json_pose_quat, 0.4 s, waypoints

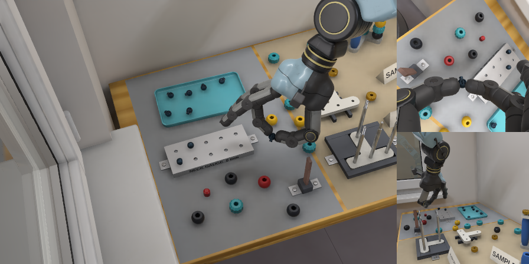R 553 252 898, -16 48 -87, 63 73 29, 7, tips 0 -17 158, 30 94 177, 0 14 161, -30 95 176. Base. Camera -47 462 1715, 62 -6 -78, -19 -98 -8
{"arm": {"position": [0.553, 0.252, 0.898], "rotation": [0.155, -0.307, -0.916, -0.208], "gripper": 0.007, "thumb": [0.000, -0.017, 0.158], "index": [0.030, 0.094, 0.177], "middle": [0.000, 0.014, 0.161], "ring": [-0.030, 0.095, 0.176]}, "base": [0.000, 0.000, 0.000]}

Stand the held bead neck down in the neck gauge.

{"arm": {"position": [0.566, 0.286, 0.891], "rotation": [0.057, -0.520, -0.839, -0.151], "gripper": 0.000, "thumb": [0.000, -0.010, 0.153], "middle": [0.000, 0.001, 0.153]}}
